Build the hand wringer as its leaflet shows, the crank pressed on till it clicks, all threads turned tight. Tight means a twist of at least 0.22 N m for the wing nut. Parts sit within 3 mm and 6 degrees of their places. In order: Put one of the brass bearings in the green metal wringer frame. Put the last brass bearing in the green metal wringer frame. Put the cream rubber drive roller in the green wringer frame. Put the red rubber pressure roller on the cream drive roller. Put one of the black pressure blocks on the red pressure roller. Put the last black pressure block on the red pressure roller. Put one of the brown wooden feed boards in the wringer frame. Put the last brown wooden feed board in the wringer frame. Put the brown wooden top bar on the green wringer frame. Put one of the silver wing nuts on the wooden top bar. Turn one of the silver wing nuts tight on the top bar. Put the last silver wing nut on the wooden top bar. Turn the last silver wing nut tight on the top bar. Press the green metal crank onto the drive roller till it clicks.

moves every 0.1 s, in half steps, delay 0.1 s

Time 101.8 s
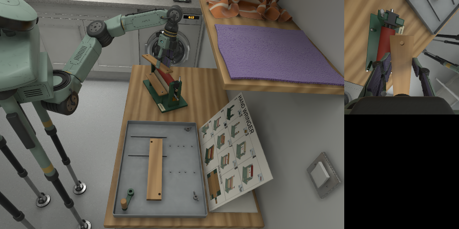C545 R502663500481597483426474438049e428630503

R569534532503520500500e587504447
R554534521503514500500e568514456
R546534515501510501500e564520454
R545536514501510501500e570524446
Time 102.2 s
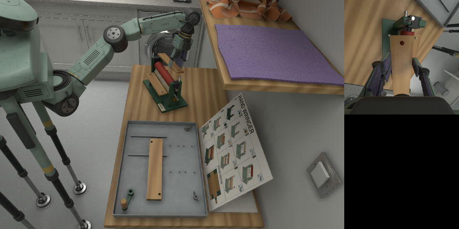C545 R517668508476596485418472450049e448630491

R540542512501510501500e564534448
R535552509500510500500
R518558505503508500500
R497560497503504500500
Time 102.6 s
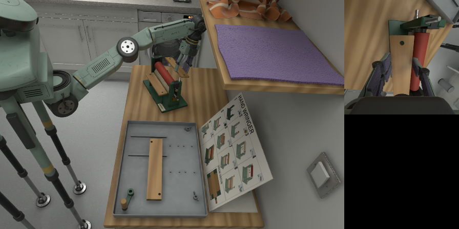C545 R526679511474596486415470457049e461639482

R485550492
R484538491499500499500
R489522494e476500524
R495510497
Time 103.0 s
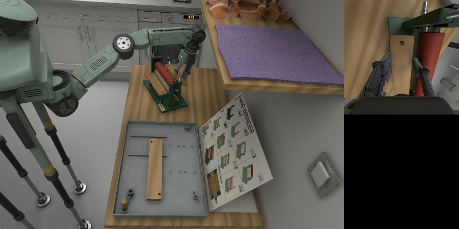C545 R523689509473596487414471458049e453637489

hold
hold
hold
R499502499
R496506498500500503500
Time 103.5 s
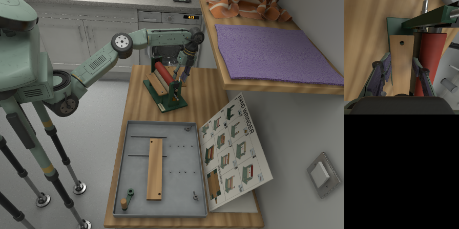C545 R523690509474596487414471458049e453637490

R496506498498500504500
R497508497
R497510497
R497510500
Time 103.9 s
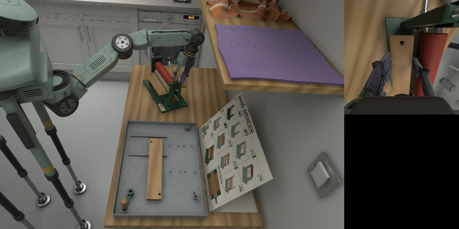C545 R522692508472595486414469459049e453638490

R499510501
R500508500
hold
hold
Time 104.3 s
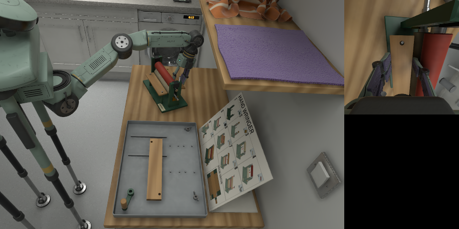C545 R522694508472595486415469458049e453638491

R501500501500500500510
R501500501500500500505
hold
R499502499
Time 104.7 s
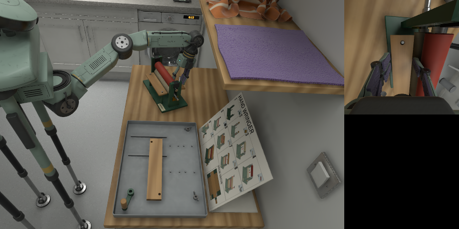C545 R522694509472595486415469458055e453638491

hold
hold
hold
hold
R504486502
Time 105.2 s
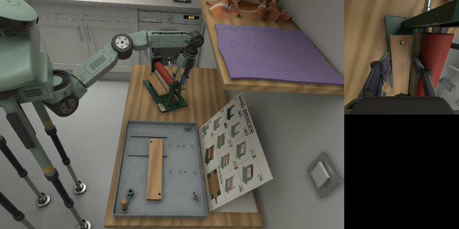C545 R522694508472595486415469458054e453638491

R512472505
R518456508
R518452508500500500516
R514458504e541506456
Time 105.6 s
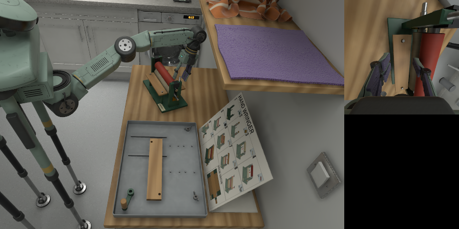C545 R525687510472595486415469458054e457640487

R507470499e529498461
R503478497501502501500e525492465
R503474495e516486467
R494454478500504497500e481444488
